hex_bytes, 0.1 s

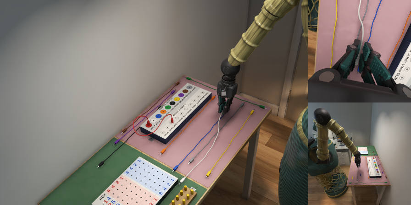R 239 1166 1286, -10 99 -11, -77 -1 63, 10. Base. Camera 1270, -6 65 76, 100 9 0

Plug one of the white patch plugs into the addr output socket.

8C98F67927F39047F9FFF800800800
